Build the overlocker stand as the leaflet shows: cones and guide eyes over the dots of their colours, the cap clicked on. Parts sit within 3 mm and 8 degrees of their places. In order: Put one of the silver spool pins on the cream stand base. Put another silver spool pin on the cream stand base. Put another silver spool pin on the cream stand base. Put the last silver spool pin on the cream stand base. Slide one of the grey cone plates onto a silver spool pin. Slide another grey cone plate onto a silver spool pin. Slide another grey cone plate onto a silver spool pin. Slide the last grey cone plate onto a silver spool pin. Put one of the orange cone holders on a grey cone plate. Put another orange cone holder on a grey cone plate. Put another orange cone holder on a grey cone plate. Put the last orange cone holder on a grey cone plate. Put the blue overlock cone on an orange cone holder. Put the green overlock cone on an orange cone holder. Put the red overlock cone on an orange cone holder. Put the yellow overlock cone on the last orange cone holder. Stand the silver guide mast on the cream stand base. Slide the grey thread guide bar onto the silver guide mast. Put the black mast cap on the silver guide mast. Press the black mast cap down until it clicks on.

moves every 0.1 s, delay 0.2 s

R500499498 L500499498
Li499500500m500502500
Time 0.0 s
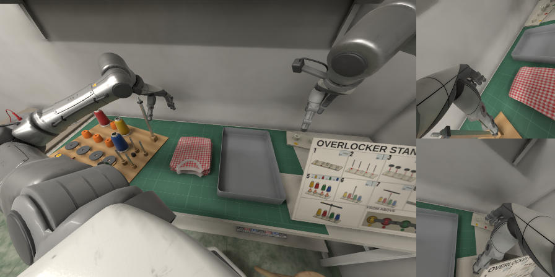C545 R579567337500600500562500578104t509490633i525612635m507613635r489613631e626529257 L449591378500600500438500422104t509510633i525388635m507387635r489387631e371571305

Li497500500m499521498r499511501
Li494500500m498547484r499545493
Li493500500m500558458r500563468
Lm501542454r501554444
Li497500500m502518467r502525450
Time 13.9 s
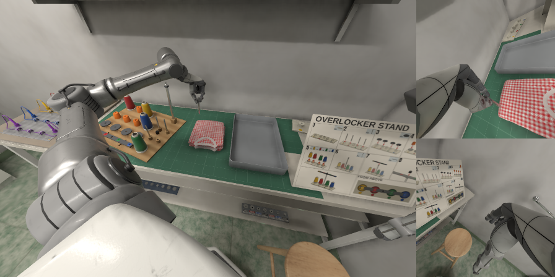C545 R579560259500600500599500490104t509490633i525612635m507613635r489613631e618481216 L489593410504600502416504446000t517459634i517440636m507451568r489453560e398561342

Lt499492497 B516517427
Lt499492497 B517518422
Lt499491498 B517519419
Lt499491498 B518520416
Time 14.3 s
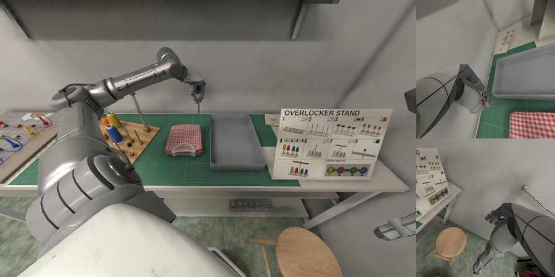C545 R579560259500600500599500490104t509490633i525612635m507613635r489613631e618481215 L489593410503600502416504446000t517460634i517440635m507451568r489453560e398561342

Lt499491497 B518520415
Lt499491497 B519520415
Lt499491497 B518519417
Lt499492497 B518519419
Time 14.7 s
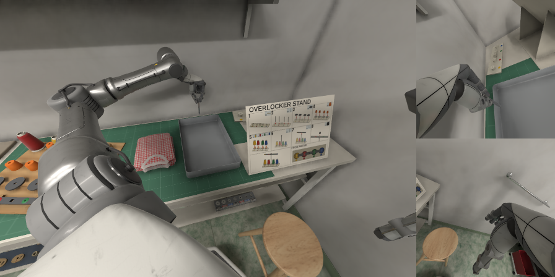C545 R579560259500600500599500490104t509490633i525612635m507613635r489613631e618481215 L489593410503600502416504446000t517460634i517440636m507451568r489453560e398561342

Lt499492497 B517518423
Lt499491497 B516517427
Lt499491497 B514516433
Lt499491498 B512515439
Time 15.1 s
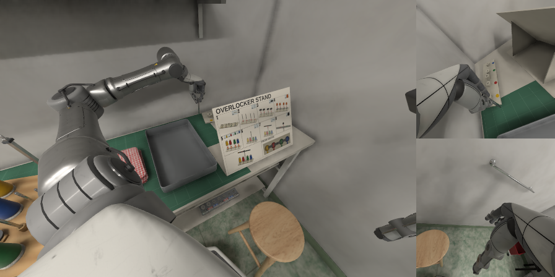C545 R579560259500600500599500490104t509490633i525612635m507613635r489613631e618481215 L488593410503600502416504446000t517460634i517440635m507451568r489453560e398561342

Lt499491498 B511513446
Lt499491497 B510511454
Lt499491497 B508509463
Lt499491497 B505506473
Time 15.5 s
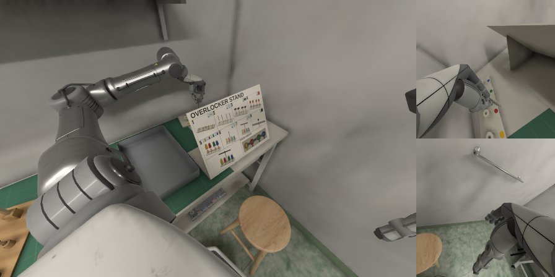C545 R579560259500600500599500490104t509490633i525612635m507613635r489613631e618481215 L488593410503600502416504446000t517460635i517440636m507451568r489453560e398561342

Lt499492497 B503504483
Lt499492497 B502502492
Lt499491497
Lt499491497
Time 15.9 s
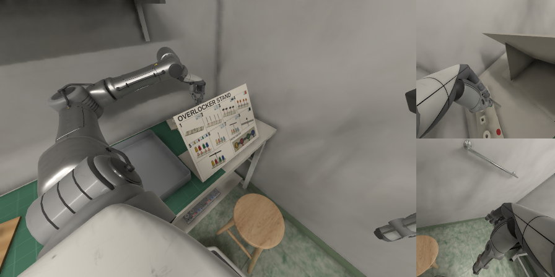C545 R579560259500600500599500490104t509490633i525612635m507613635r489613631e618481215 L488593410503600502416504446000t517460634i517440635m507451568r489453560e398561342

Lt499491498
Lt499491498
Lt499491497
Lt499491497
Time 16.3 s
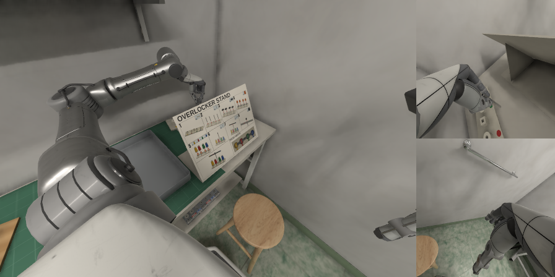C545 R579560259500600500599500490104t509490633i525612635m507613635r489613631e618481215 L488593410503600502416504446000t517460635i517440635m507451568r489453560e398561342

Lt499491497
Lt499492497
Lt499492497
Lt499491497
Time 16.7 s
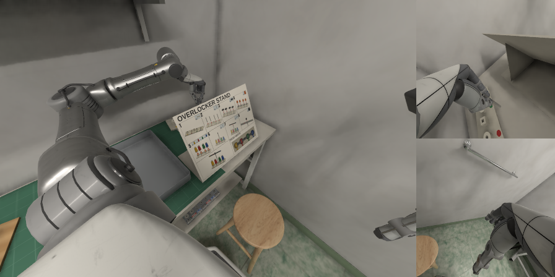C545 R579560259500600500599500490104t509490633i525612635m507613635r489613631e618481215 L488593410504600502416504446000t517460634i517440636m507451568r489453560e398561342

L501496500t499491497
L502491504t499491497
L506490513500498500500t499491498
L511497526500494500500t499491498
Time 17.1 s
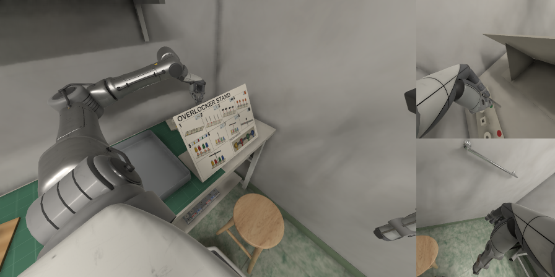C545 R579560259500600500599500490104t509490633i525612635m507613635r489613631e618481215 L489592411504600502416504446000t517460634i517440635m507451568r489453560e399561343

L515505537501491500500t499491497
L518512545501488500500t499491497
L519515549501487500500t499491497
L520516550501486500500t499492497
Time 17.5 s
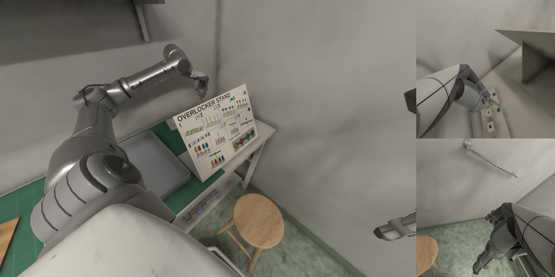C545 R579560259500600500599500490104t509490633i525612635m507613635r489613631e618481215 L494593426503600502423504437000t517459634i517440636m507451568r489453560e411567351

L519518548502487500500t499492497
L518521544502488500500t499492497
L514523536502490500500t499491497
L509523523t499491498
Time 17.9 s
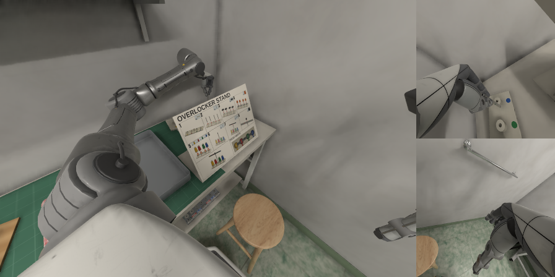C545 R579560259500600500599500490104t509490633i525612635m507613635r489613631e618480215 L502601446503600502435504424000t517460634i517440635m507451568r489453560e431572359

L504520511t498491498
L501511503t498491497
Lt498491497
Lt498491497
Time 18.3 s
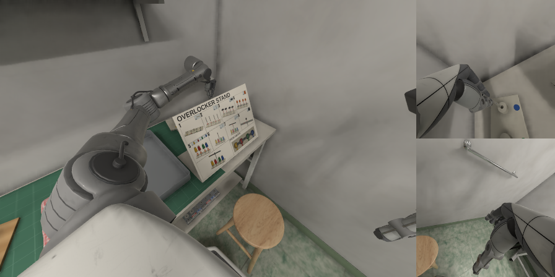C545 R579560259500600500599500490104t509490633i525612635m507613635r489613631e618480215 L504610453503600503439504421000t517460635i517440636m507451568r489453560e438576360

Lt498492497
Lt498492497
Lt498491497
L500499498t498491497
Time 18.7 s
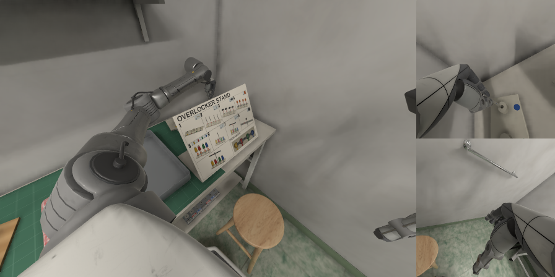C545 R579560259500600500599500490104t509490633i525612635m507613635r489613631e618480215 L504610453503600504439505421000t517460634i517440635m507451568r489453560e438576360

L501500497t498491497
L502501497t498491497
L501503498t498491497
L500504498t498491497
